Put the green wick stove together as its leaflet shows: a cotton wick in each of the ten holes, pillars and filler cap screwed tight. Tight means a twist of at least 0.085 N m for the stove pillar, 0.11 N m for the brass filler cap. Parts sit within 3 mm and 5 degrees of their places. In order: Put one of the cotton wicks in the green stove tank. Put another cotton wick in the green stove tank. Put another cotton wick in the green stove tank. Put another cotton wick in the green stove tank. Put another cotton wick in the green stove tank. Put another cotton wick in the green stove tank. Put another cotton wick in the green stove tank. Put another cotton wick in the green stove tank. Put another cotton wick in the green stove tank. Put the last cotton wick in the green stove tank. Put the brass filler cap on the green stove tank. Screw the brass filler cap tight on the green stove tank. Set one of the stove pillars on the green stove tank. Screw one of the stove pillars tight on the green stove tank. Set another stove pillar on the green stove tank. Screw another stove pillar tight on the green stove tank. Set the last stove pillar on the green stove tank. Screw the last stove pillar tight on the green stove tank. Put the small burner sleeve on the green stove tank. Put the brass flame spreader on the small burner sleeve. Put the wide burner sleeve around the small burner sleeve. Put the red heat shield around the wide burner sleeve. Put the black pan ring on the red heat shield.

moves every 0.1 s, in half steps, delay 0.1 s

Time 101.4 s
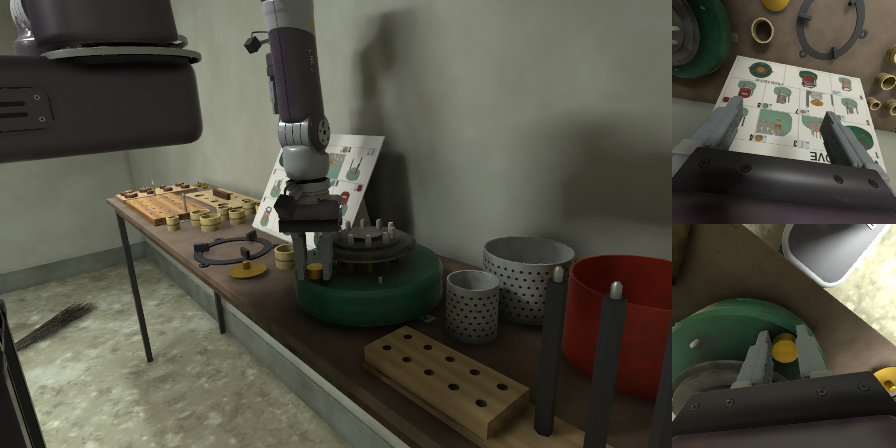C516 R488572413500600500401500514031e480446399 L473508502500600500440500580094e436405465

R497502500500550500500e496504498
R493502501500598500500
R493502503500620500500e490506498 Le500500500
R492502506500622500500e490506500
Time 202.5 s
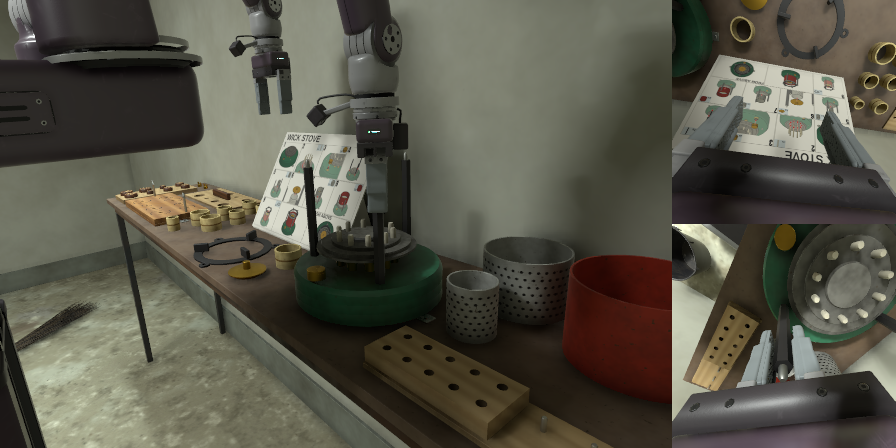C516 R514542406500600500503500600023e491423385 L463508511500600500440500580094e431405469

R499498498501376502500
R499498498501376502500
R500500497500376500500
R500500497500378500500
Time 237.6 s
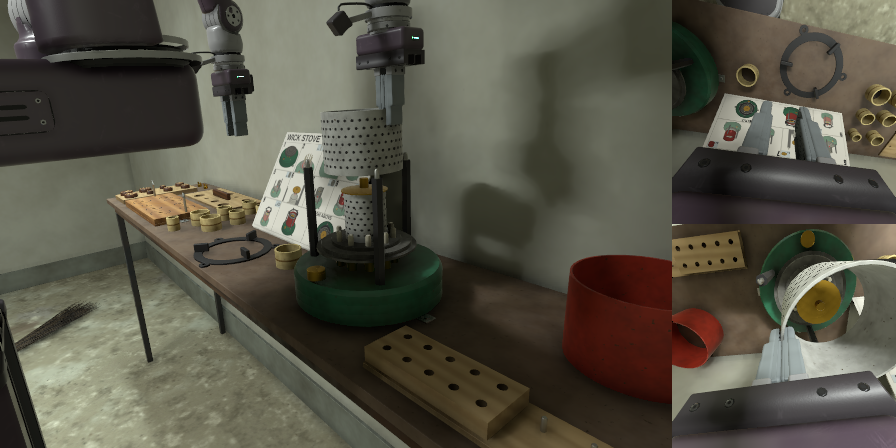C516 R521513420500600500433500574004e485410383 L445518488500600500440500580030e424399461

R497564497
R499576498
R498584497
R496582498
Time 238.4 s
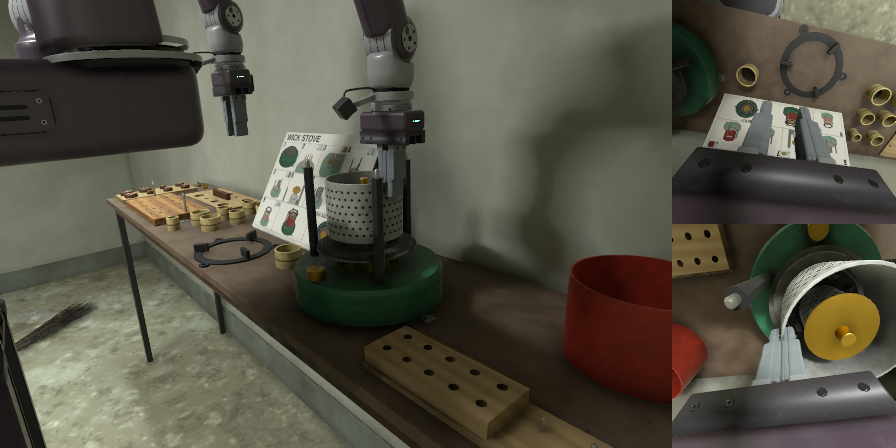C516 R521542420499600500433500574004e494426392 L445518488500600500440500580030e424399461

R497510497
hold
hold
hold
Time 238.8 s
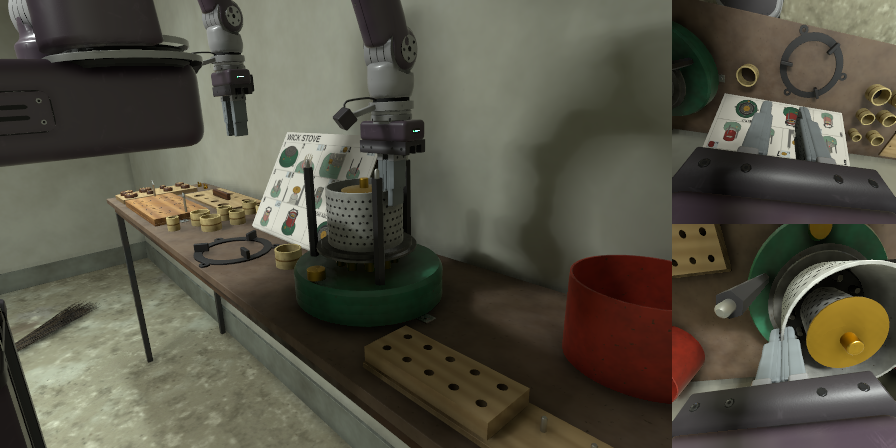C516 R521544420499600500433499574004e495428393 L445518488500600500440500580030e424399461

R499498498500500500510
hold
hold
hold
R499482498
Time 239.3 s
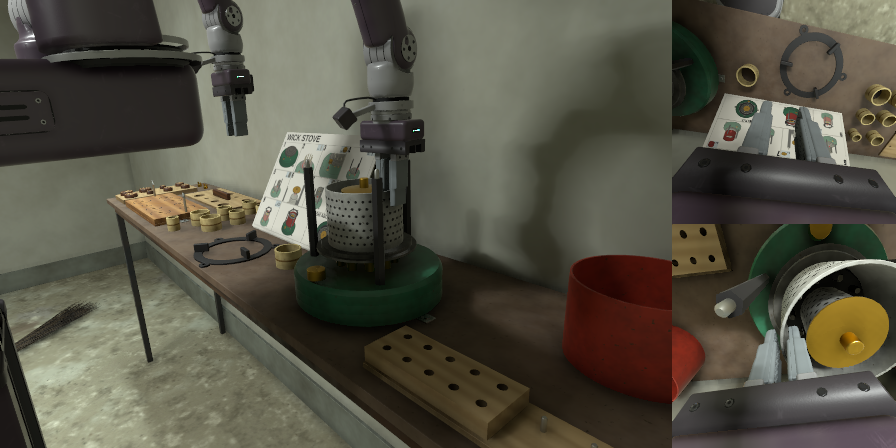C516 R521544420499600500433500574014e495428393 L445518488500600500440500580030e424399461

R499452498
R512436490500498500504
R540446473500496500500
R566476457500496500500
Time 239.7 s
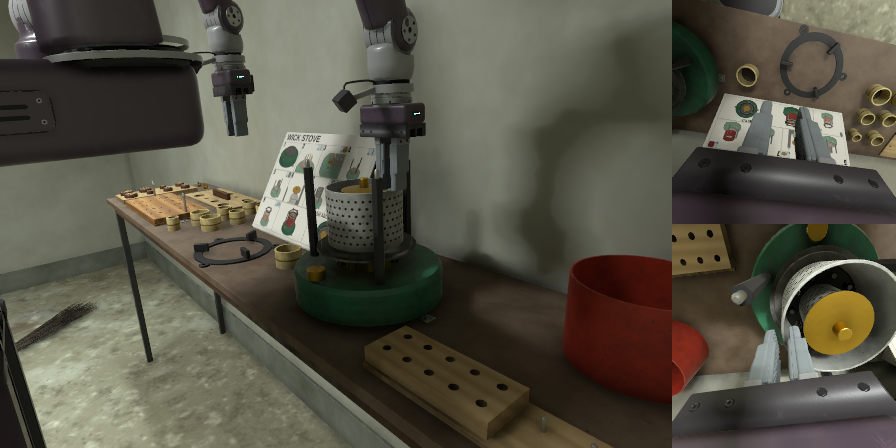C516 R522536419500600500433500574018e493423390 L445518488500600500440500580030e424399461

R586510447500496500500
R592534442500496500505
R592540439
R591540440499496498500
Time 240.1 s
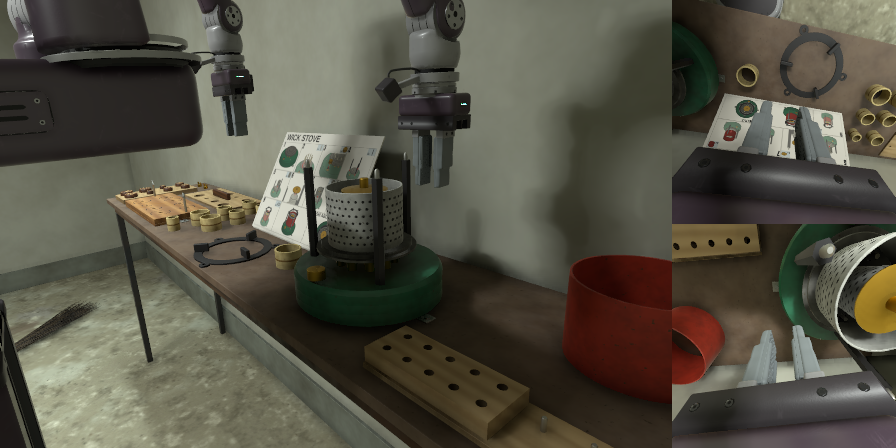C516 R541537408499600501430499572023e505428382 L445518488500600500440500580030e424399461

R591540440
R592538442500496497504
R593538441500496497500
R591538440 L499498498
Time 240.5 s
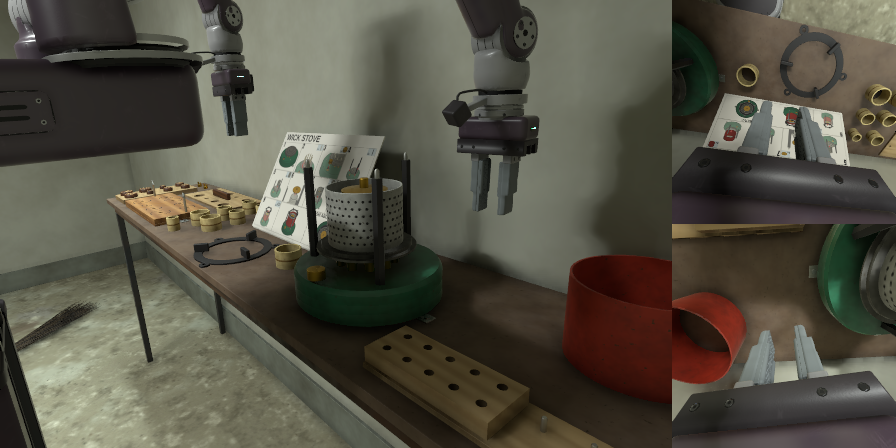C516 R557545397498600500429499570027e514437378 L445518488500600500440500580030e424399461

R586538444499496496500
R571532454499496496503
R549522468
R526510482
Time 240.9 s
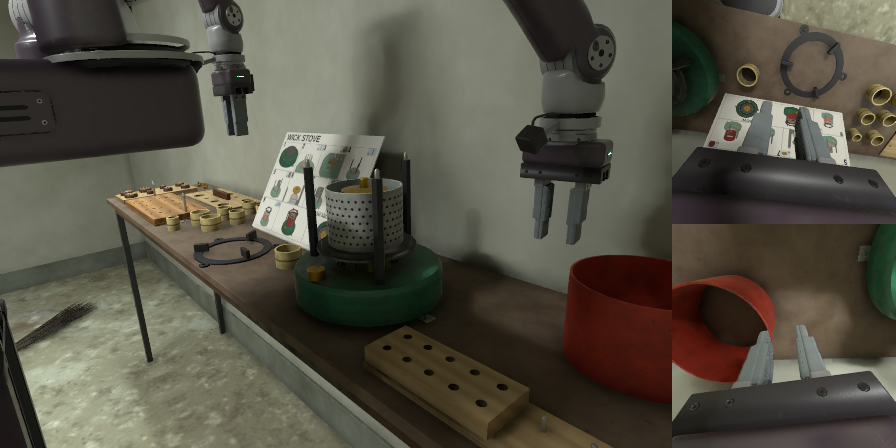C516 R575552386499600500427499568030e524451371 L445518488500600500440500580030e424399461

R509502492
hold
hold
hold
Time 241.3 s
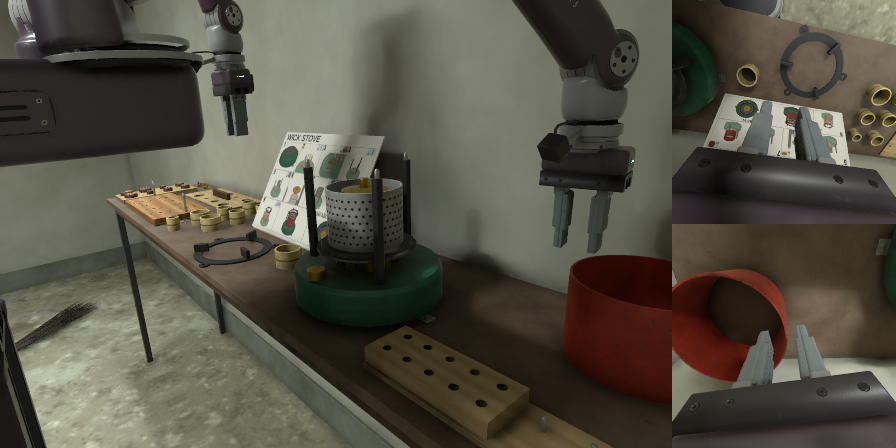C516 R578554384500600500427500568030e525454370 L445518488500600500440500580030e424399461

R498516501
R498534501
R498544501
R498542501
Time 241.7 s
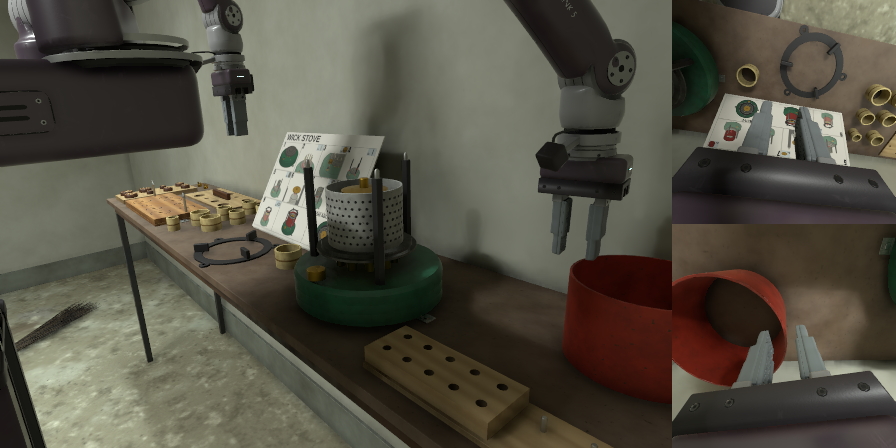C516 R578559384500600500427500568030e526459370 L445518488500600500440500580030e424399461

R498538501
R497530503
R497518503
hold
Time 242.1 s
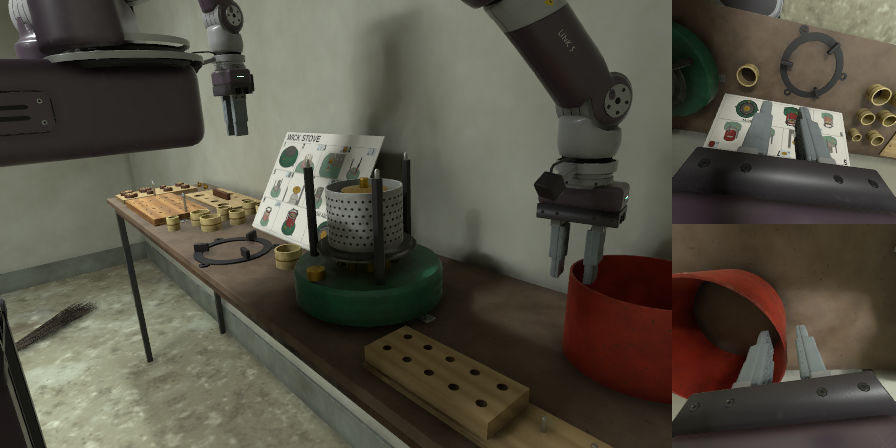C516 R578566384500600500427500568030e526465370 L445518488500600500440500580030e424399461

hold
R499496498500500500470
hold
hold
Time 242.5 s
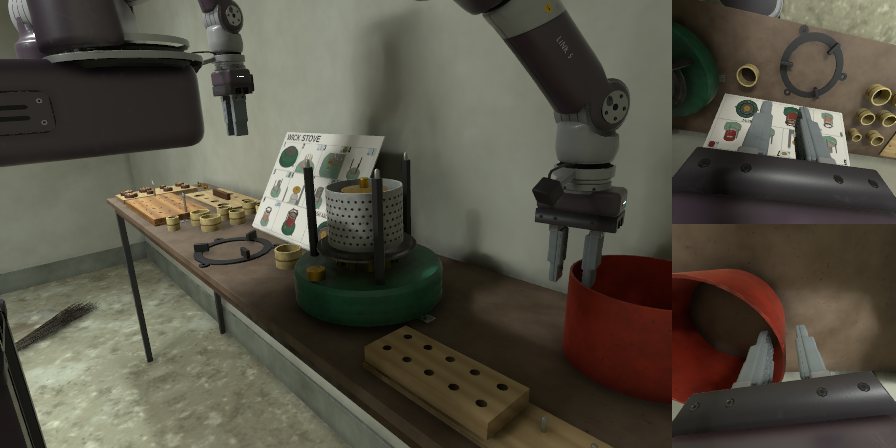C516 R579567384500600500427500568030e526466370 L445518488500600500440500580030e424399461

hold
R497494500
R497466500
R499432498500502500500
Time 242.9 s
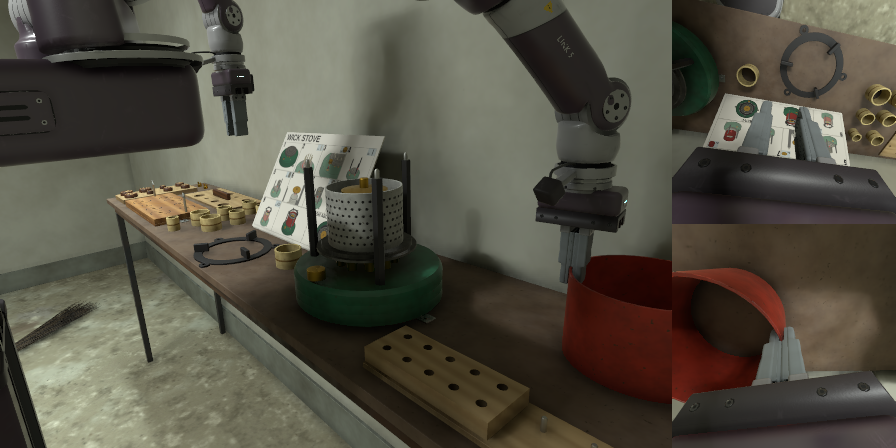C516 R578566385499600500427499568004e526464370 L445518488500600500440500580030e424399461

R502400499499504498500
R497384500499504498500
R500374500497504497500
R497376500499504498500
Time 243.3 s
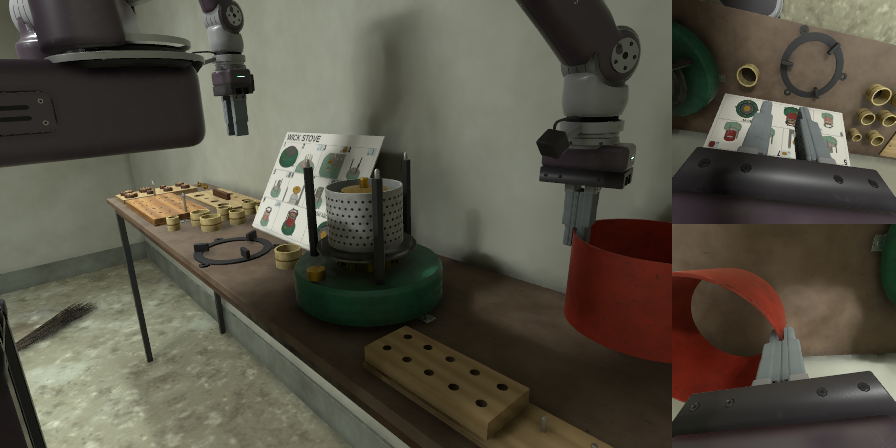C516 R579550384499600501429499570004e525451370 L445518487500600500440500580030e424399461

R492380506499506498500
R481384515499506498500e473414504 Le500502500
R463396530499506498500
R445406544499506498500
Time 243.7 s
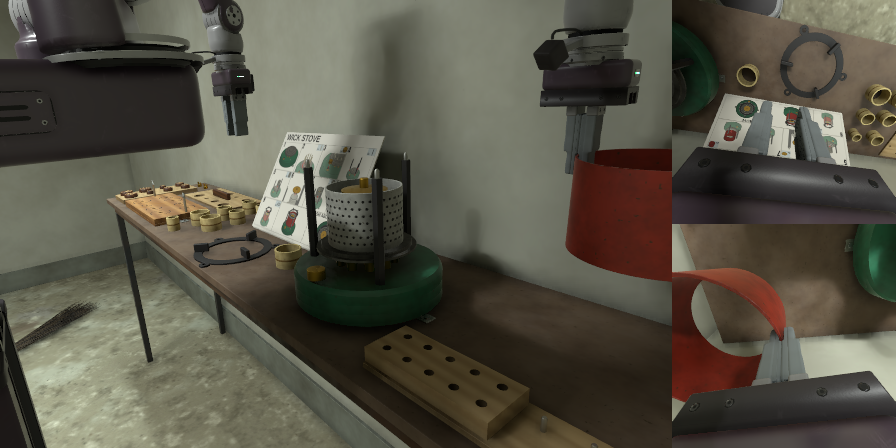C516 R576523387500600501432499574003e517428370 L445518487500600500440500580030e424399461

R427430556497506500500
R418450563497504500500
R411464568499504498500
R411468571500506500500
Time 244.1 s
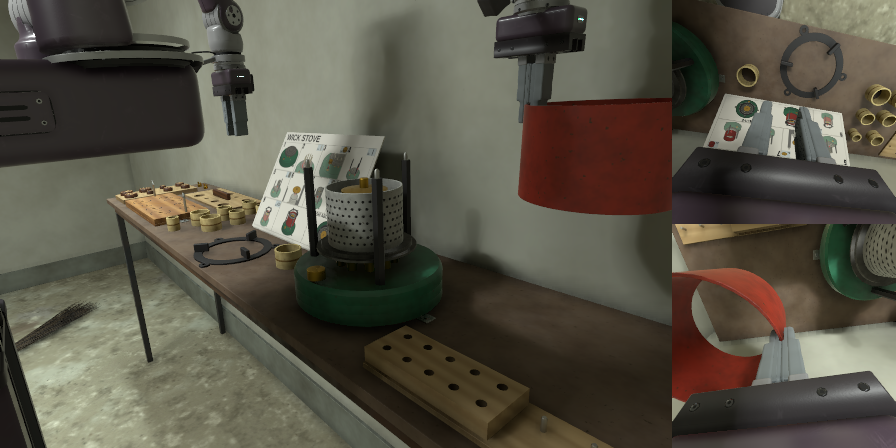C516 R561511399500600500435500576003e506416375 L445518488500600500440500580030e424399461

R409470573500506500500
R408470571500504500500
R410470570499504498500
R410470570499506498500
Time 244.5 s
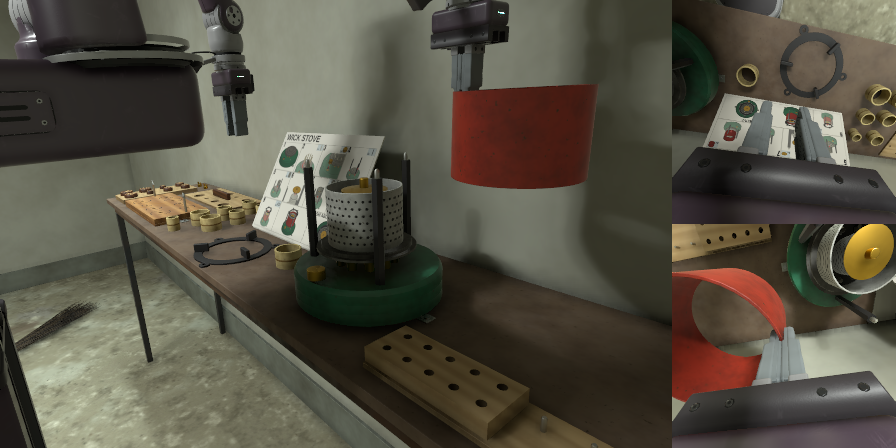C516 R543506414500600501439499579003e494409381 L445518488500600500440500580030e424399461

R410472570500506500500
R410472570500504500500
R411472568500504500500
R411472571499504498500
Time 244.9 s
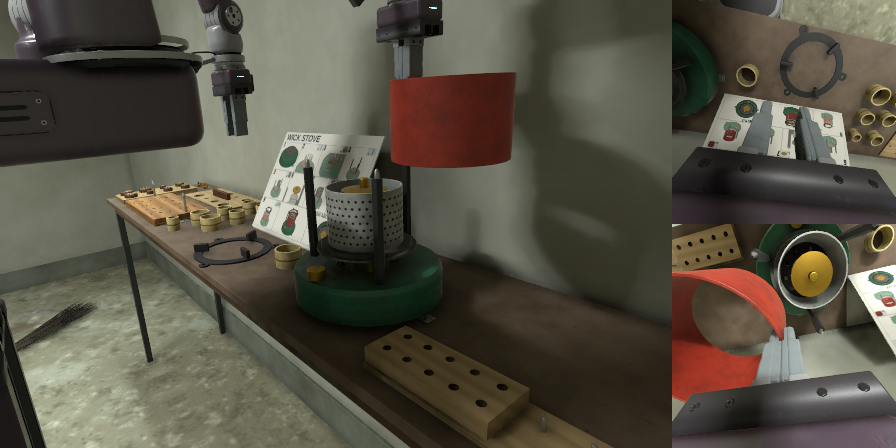C516 R527501427500600501442499582004e486406385 L445518488500600500440500580030e424399461

R411472571499504498500
R411478568500504500500
R418506563500506500500
R430536553
